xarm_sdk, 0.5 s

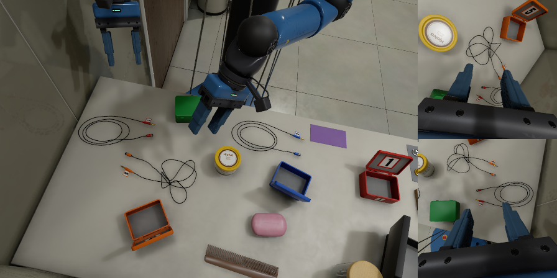R 413 -208 195, 50 26 -83, 51 -86 3, 50. L 493 27 161, 52 -22 -83, 58 -62 53, 48. Base. Camera 805 103 714, -46 -9 -89, -34 94 8
right.set_servo_cartesian([413.0, -208.4, 194.8, 177.7, -34.2, 32.0])
right.set_gripper_position(456)
left.set_servo_cartesian([493.5, 27.1, 160.6, 147.5, -11.4, 50.0])
left.set_gripper_position(433)
base.move(0.0, 0.0, 0.0)

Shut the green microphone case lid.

right.set_servo_cartesian([412.7, -208.3, 194.8, 177.8, -34.1, 32.1])
left.set_servo_cartesian([455.7, 38.4, 189.1, 150.9, -20.1, 34.8])
